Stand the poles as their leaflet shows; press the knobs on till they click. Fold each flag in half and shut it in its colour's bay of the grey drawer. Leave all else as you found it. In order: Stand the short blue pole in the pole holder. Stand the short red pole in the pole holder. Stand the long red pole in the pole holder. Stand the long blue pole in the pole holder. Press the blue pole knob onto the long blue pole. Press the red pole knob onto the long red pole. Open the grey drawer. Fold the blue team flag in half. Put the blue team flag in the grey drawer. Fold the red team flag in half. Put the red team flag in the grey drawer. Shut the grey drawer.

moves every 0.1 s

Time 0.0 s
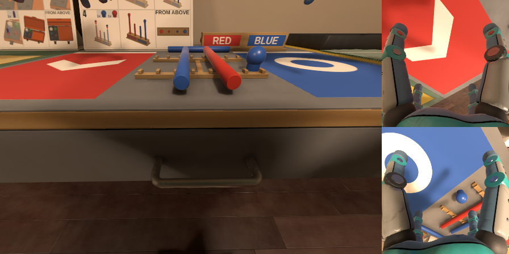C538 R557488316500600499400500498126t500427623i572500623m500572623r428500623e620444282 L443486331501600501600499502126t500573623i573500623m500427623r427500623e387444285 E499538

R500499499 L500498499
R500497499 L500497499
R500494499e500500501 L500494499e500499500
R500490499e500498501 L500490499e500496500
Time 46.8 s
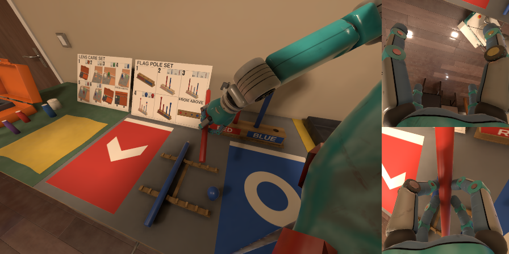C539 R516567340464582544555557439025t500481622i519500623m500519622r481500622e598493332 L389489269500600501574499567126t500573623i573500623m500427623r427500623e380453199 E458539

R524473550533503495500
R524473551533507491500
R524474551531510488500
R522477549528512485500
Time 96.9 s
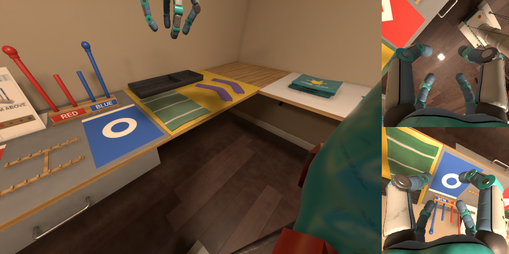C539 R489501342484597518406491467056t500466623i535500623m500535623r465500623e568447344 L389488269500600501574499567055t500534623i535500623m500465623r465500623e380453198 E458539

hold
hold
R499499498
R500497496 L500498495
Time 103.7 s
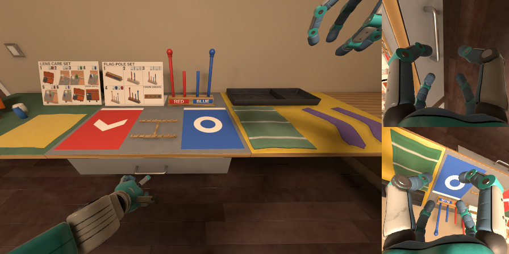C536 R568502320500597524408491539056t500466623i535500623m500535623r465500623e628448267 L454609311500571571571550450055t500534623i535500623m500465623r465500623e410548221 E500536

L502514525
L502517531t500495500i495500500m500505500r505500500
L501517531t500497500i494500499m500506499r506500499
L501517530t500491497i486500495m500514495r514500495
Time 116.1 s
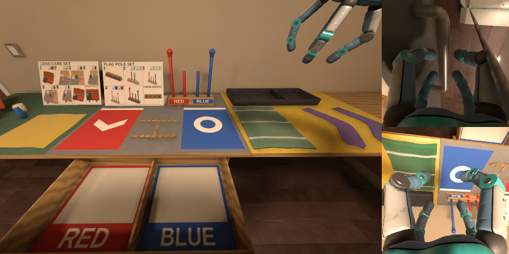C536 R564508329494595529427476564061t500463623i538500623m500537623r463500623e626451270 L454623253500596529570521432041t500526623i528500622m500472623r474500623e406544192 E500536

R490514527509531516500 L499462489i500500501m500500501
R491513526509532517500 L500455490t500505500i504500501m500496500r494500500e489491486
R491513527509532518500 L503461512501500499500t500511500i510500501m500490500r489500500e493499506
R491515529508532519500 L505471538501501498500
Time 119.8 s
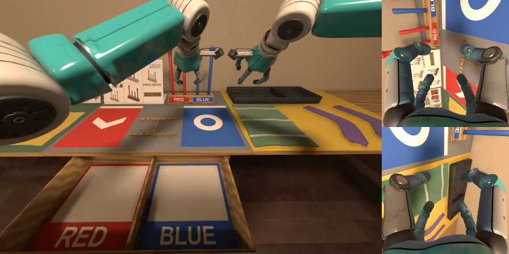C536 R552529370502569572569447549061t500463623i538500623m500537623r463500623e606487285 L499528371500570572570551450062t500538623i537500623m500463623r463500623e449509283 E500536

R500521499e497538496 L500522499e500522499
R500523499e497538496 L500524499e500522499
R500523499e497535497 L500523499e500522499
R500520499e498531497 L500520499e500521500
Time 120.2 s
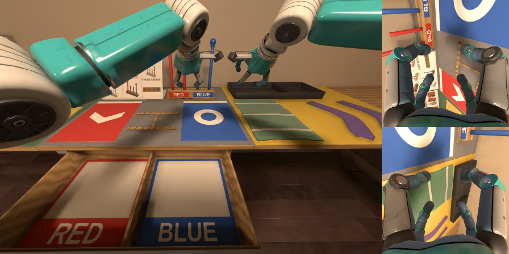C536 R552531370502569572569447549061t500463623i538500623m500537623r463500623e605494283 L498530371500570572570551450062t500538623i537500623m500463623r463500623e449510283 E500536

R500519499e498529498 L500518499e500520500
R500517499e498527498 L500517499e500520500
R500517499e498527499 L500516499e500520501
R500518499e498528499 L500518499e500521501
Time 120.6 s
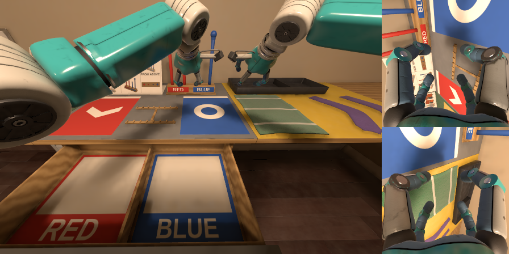C536 R552531370502569572569447549061t500463623i538500623m500537623r463500623e604497283 L499529371500570572570551450062t500538623i537500623m500463623r463500623e449510283 E500536

R500520499e497530498 L500520499e500522500
R500519499e497529498 L500519499e500521500
R500519499e497528498 L500519499e500521500
R500519499e498527499 L500519499e500521501
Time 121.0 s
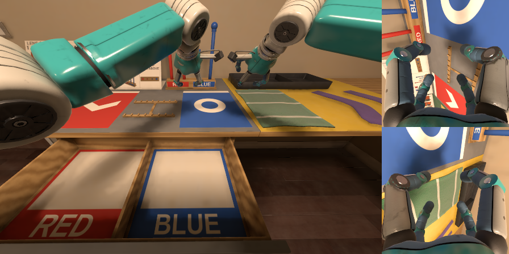C536 R552531370502569572569447549061t500463623i538500623m500537623r463500623e603501282 L499530371500570572570551450062t500538623i537500623m500463623r463500623e449510283 E500536

R500520499e497528499 L500520499e500522501
R500520499e497529498 L500519499e500522501
R500519499e497529498 L499519499e500522500
R500517499e497527499 L499517499e500521501
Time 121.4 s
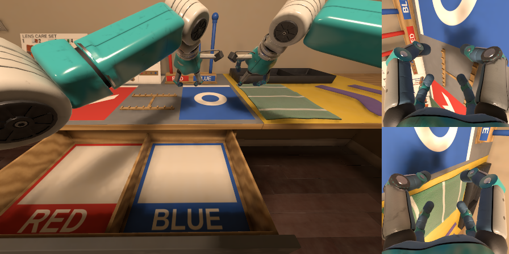C536 R552531370502569572569447549061t500463623i538500623m500537623r463500623e602505281 L499530371500570572570551450062t500538623i537500623m500463623r463500623e448512283 E500536

R500518499e497528499 L500519499e500521501
R500520499e496529498 L500519499e500521501
R500518499e496528499 L500518499e500521501
R500517499501501500500e496528499 L500518499e500521501
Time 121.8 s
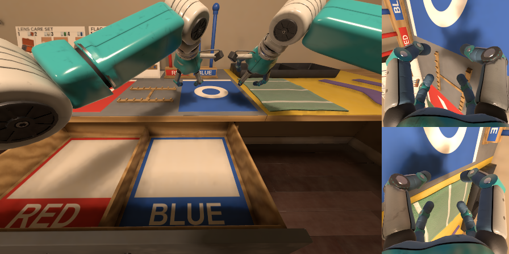C536 R552530370502569572569447549061t500463623i538500623m500537623r463500623e601507281 L499529371500570572570551450062t500538623i537500623m500463623r463500623e448511283 E500536

R500518499e495530498 L500518499e500521501
R500517499e494530498 L500516499e500521502
R500513499e494528500 L500512499e500520503
R500508499e493524499 L500508499e500515502
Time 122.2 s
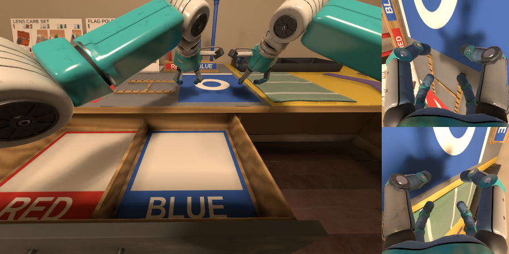C536 R552529370502569572569447549061t500463623i538500623m500537623r463500623e598510280 L499528371500570572570551450062t500538623i537500623m500463623r463500623e448511284 E500536

Re493516498 L500503499e500507501
hold
R500499499
hold
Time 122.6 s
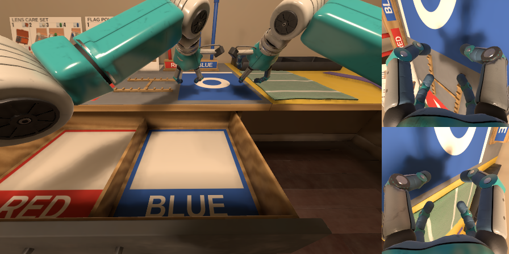C536 R552528370502569573569447549061t500463623i538500623m500537623r463500623e597513280 L499527371500570572570551450062t500538623i537500623m500463623r463500623e448512284 E500536

hold
hold
Le494496505
Le486489511
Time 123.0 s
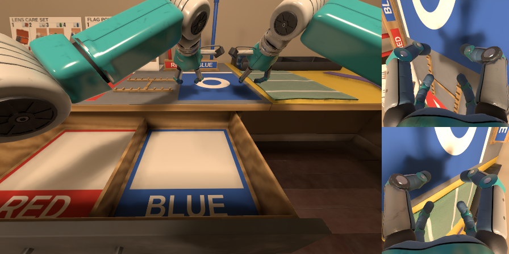C536 R552528370502569573569447549061t500463623i538500623m500537623r463500623e597513280 L499527370500570572570551450062t500538623i537500623m500463623r463500623e447511285 E500536

L500498499e482483514
Le483480515
L501499499e484479514
Le486477513
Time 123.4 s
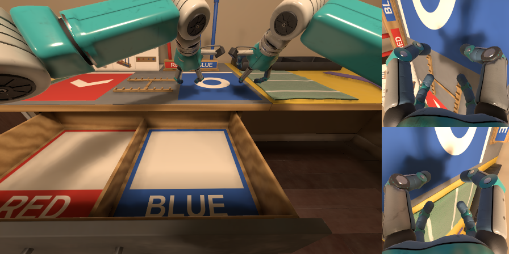C536 R552528370502569573569447549061t500463623i538500623m500537623r463500623e597513279 L499527370500569572570551451062t500538623i537500623m500463623r463500623e440503291 E500536

L500499499e488475512
Le490474511
L500499498e492473511
Le493473509
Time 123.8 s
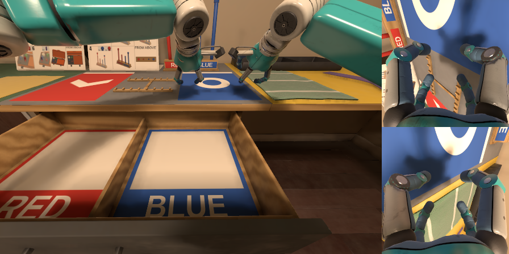C536 R552528370502569573569447549061t500463623i538500623m500537623r463500623e597513279 L499527370499569572571551451062t500538623i537500623m500463623r463500623e436492296 E500536

L500499499e497479506
Le499490503
hold
hold
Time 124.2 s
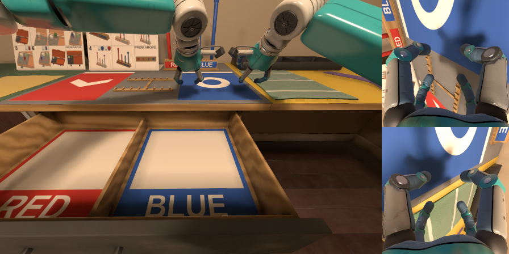C536 R552528370502569573569447549061t500463623i538500623m500537623r463500623e597513279 L498527370500569572571551451062t500538623i537500623m500463623r463500623e435486298 E500536

hold
R499511501499499501500 L500508501500500501500
R498523503497497501500 L500518503
R499524504 L500520503
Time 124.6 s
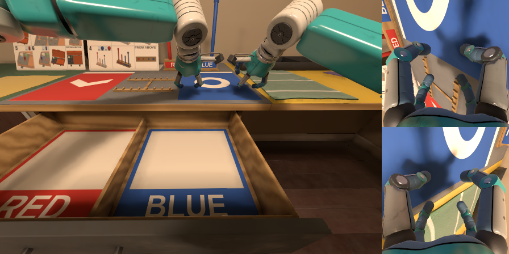C536 R552534371500571571569449552061t500463623i538500623m500537623r463500623e596514279 L498532372499570572570552451062t500538623i537500623m500463623r463500623e436488297 E500536

R499516502 L500516502
R499510500 L500511500
R500507498 L500507498
R501505493 L500503493
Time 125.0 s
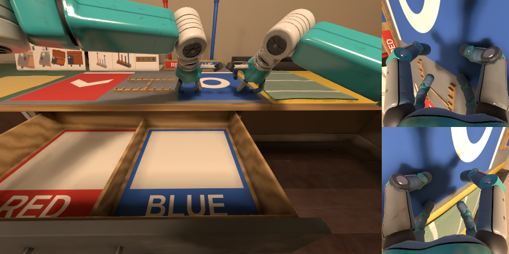C536 R551538371499570571569449552059t500465623i538500623m500537623r463500623e595516278 L499536372499569572570552451060t500536623i537500623m500463623r463500623e437491296 E500536

R502504487 L499502487
R502503481t500496501 L499501481t500503501
R501503478t500494501r497500501 L500501478t500504501r497500500e489502499
R501502477t500493501r496500501 L500501477t500505501e491501500
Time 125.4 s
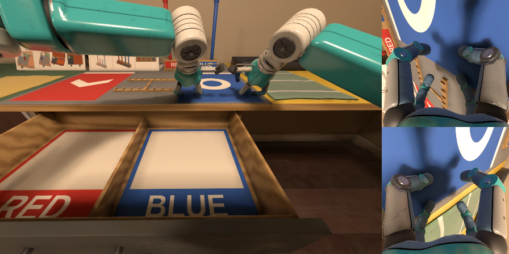C536 R552539364499570571569448551057t500467622i538500623m500537623r465500622e598519274 L499537365499569572570552451058t500535622i537500623m500463623r464500623e434492296 E500536

R501502477t500492501 L500501477t500506501r496500501
R501503479t500491501r495500501 L500501479t500506501
R501503482r495500501 L500501482t500507501r496500501
R501503488t500490501r494500501 L500501489r495500501
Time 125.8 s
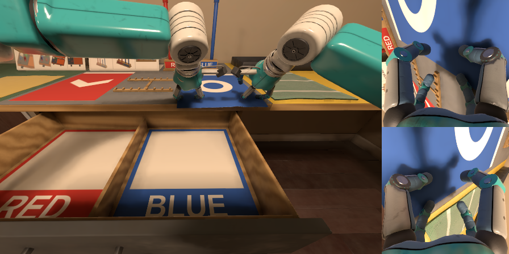C536 R552538357499570572569448551058t500465622i538500623m500537623r464500623e601522270 L499536357499569573570552451059t500535623i537500623m500463623r464500623e430493296 E500536

Rt500490502 Lt500507501
Rt500489502r494500501 L500501497t500508501
Lr495500500
Rt500489502r494500501
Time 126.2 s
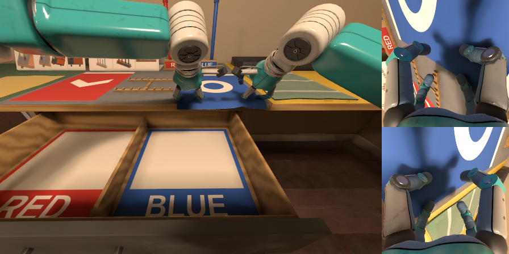C536 R552538357499570571569448551059t500465623i538500623m500537623r464500623e601522270 L498536357499569572570552452060t500536623i537500623m500463623r463500623e430494296 E500536

R500504497t500488501r493500500 Lt500508501r495500500
hold
Rt500487501 Lt500508502
Lt500509502
R500503494t500486501r493500501 L500501495
R500500491 L500500493t500509501
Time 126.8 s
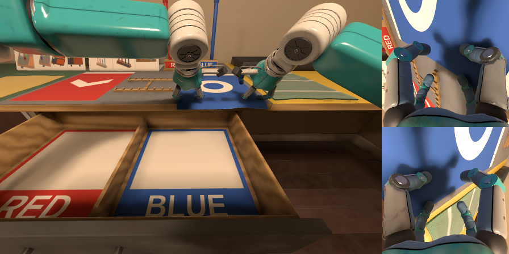C536 R552538356499570571569448551061t500463623i538500623m500537623r461500623e601522270 L498536356499569572570552452061t500537624i537500623m500463623r460500623e430493296 E500536

R500494489 L500494490
R500488488t500488501 L500487489r498500500
R500488483t500502500i495500499m500495499r505500499e507498497 L500487483r502500500
R501493476t500520497i482500496m500482496r522500495 L500492476t500496499r503500500
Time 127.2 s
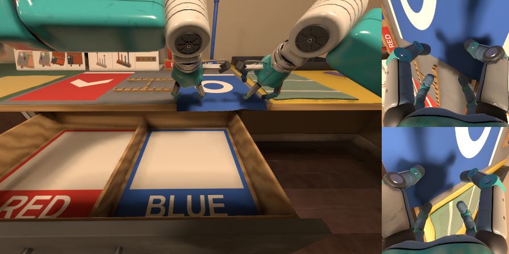C536 R552534350500571571568449552067t500455624i536500623m500536622r459500623e603522269 L498532350499569572570552451069t500545624i537500623m500463623r459500623e428493296 E500536

R501499471t500534491i466500487m500467487r538500486 L500498472t500493499e495502499
R500503471t500501500i505500501m500505501r500500501 L500503472r502500500e496504498
R500512477502500500500t500494502i512500504m500513504r490500503 L500512476502500500500e498510496
R500522483505500500500t500485504i522500506m500522506r480500506 L500522481504500500500r501500500e499516494
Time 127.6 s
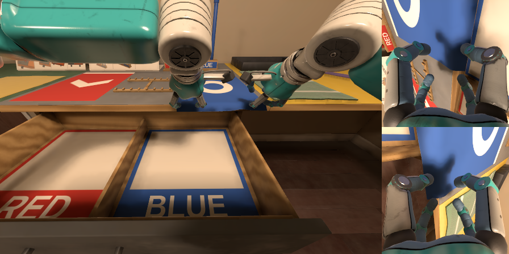C536 R552539339500569572568448551051t500466623i530500622m500530622r470500622e606526262 L498536340499568573570553452062t500538623i537500623m500463623r461500623e427495295 E500536

R500525493508500500500 L501526491507500500500
R500523502509500501500 L501523502510500500500
R500515511509500501500 L500515511509501500500
R500507517508500500500t500503500i497500500m500497500r503500500 L500507516507501500500t500496500i497500500m500503500r504500500
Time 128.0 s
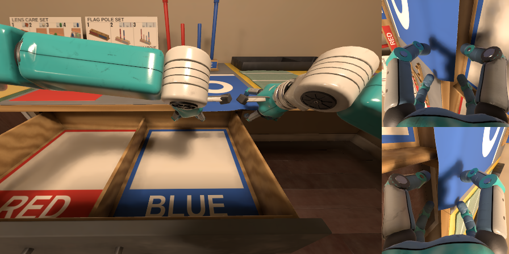C536 R552547342499559580569442544062t500462623i538500623m500538623r463500623e607531254 L498545342500558581570558459062t500538623i537500623m500463623r462500623e427502292 E500536

R500500512t500505500i495500500m500496500r505500500 L499501512505500500500t500495500i495500500m500505500r505500500
Rt500505500 Lt500495500i495500500r505500500
R500497499t500505500i495500500m500496500r505500500 L500497499t500494500i495500500m500505500r506500500
R500497498t500505500i495500500m500496500r505500500 L500496498t500494500i495500500m500504500r506500500
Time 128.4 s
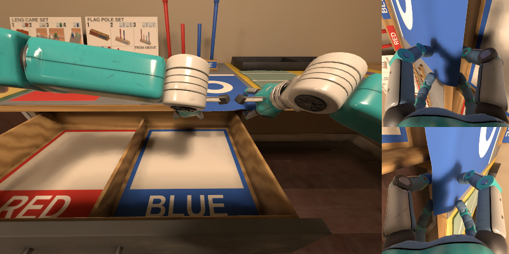C536 R552547344499558582569441542052t500468623i532500623m500533623r468500623e606531254 L498545344499556583570560460050t500532623i532500623m500468623r468500623e428502292 E500536

R500496498t500505500i495500500m500496500r505500500 L500496498t500494500i495500500m500504500r506500500
R500496498t500505500i495500500m500496500r505500500 L500497498t500494500i495500500m500504500r506500500
R500496498t500505500i495500500m500496500r505500500 L500497498t500494500i495500500m500504500r506500500
R500497498t500505500i495500500m500496500r505500500 L500496498t500494500i495500500m500504500r506500500
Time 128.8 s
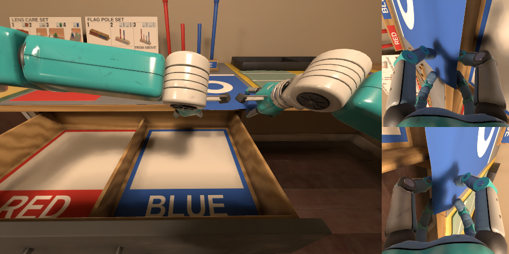C536 R552546343499558582569441542041t500474623i527500623m500529623r474500623e606531254 L498544344499556583570560460039t500524623i527500623m500472623r474500623e427502292 E500536

R500497498t500505500i495500500m500496500r505500500 L500496498t500494500i495500500m500504500r506500500
R500497498t500505500i495500500m500496500r505500500 L500497498t500494500i495500500m500504500r506500500
R500496498t500505500i495500500m500496500r505500500 L500497498t500494500i495500500m500504500r506500500
R500496498t500505500i495500500m500496500r505500500e503498501 L500497498t500494500i495500500m500504500r506500500
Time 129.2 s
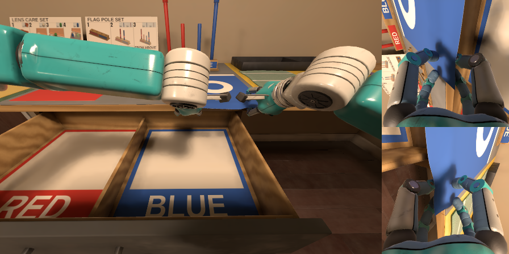C536 R552545343499558582569441542032t500479623i522500623m500525623r479500623e606531254 L498543343499556583570560460029t500518623i522500623m500476623r480500624e427502292 E500536

R500497498t500505500i495500500m500496500r505500500e503497501 L500496498t500494500i495500500m500504501r506500500
R500497498t500505500i495500500m500496500r505500500 L500496498t500494500i495500500m500504501r506500500
R500496498t500505500i495500500m500496500r505500500 L500497498t500494500i494500500m500505500r506500500
R500496498t500505500i495500500m500496500r505500500 L500497498t500494500i494500500m500506500r506500500
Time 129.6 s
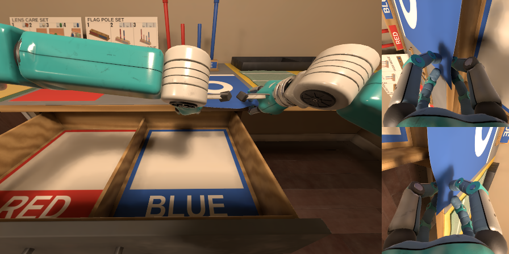C536 R552544342499558582569441542022t500485623i517500623m500521623r484500623e607530254 L498542343499556583570560460018t500511624i517500623m500480624r486500624e427501292 E500536

R500497498t500505500i495500500m500496500r505500500 L500497498t500494499i494500499m500507499r507500499
R500497498t500505500i495500500m500496500r505500500 L500496498t500494499i494500499r507500499e500496502
R500497498t500505500i495500500m500496500r505500500 L500496498t500494500i494500500m500506500r506500500
R500497498t500505500i494500500m500496500r506500500 L500497498m500505500r506500499
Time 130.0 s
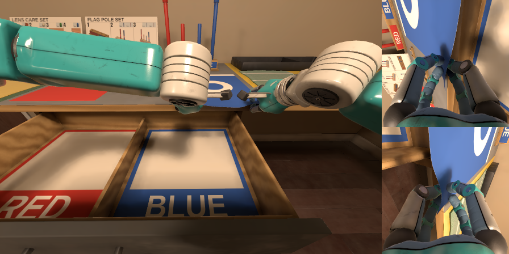C536 R552543341499558582569441542011t500492623i511500624m500516623r490500624e607530254 L498541342499556583570560460005t500506625i511500624m500487623r491500625e427500293 E500536

R500497498t500505500i494500500m500495500r506500500 L500497498t500494499i494500499m500505500r509500501
R500497498t500506499i494500499m500495500r506500499 Lt500493498i492500499m500506500r510500500
R500496498t500507499i492500500m500495500r508500501 L500497499i491500500m500506500
R500496499t500508499i490500501m500495500r509500501 L500496499i490500500m500507499
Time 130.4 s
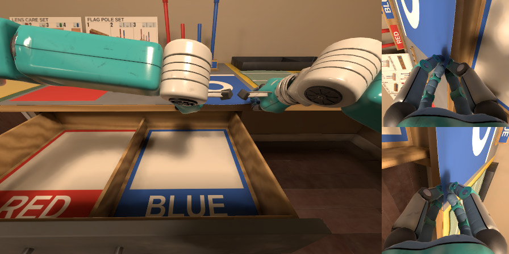C536 R552543341499558582569441542005t500493625i510500626m500512623r492500625e607530254 L498541342499556583570560460002t500506626i511500626m500490625r492500628e427500293 E500536

R500492499501500500500t500504498i491500500m500495500r509500499 L500491499i495500497m500509501
R500487498502500500500t500504497i495500496m500494500 L500486498501500500500t500488494i483500492m500513495r517500493
R500480497503500500500m500493500r509500497 L500480497503500500500t500475483i463500475m500529477r538500475
R500474496503500500500 L499475496503500500500t500466472i451500457m500541455r551500454e499489505
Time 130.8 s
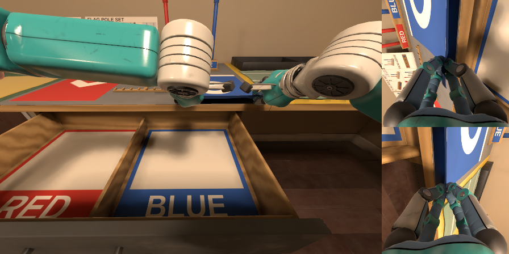C536 R552536340499555583569440541004t500492625i510500627m500510626r493500628e607529255 L499534341500554584570560462000t500504625i509500627m500492626r494500628e427498294 E500536

R500469495504500500500t500517491i474500487m500481488r525500486 L500469496504500500500t500463466i449500447m500543447r554500444e499485506
R500468495504500500500t500529480i457500470m500466470r542500466 L500468496504500500500t500465467i449500446m500543450r553500444e500485505
R501478497t500536468i449500449m500458451r550500444 L499478497t500466468
R501491498i449500447m500459453r550500445
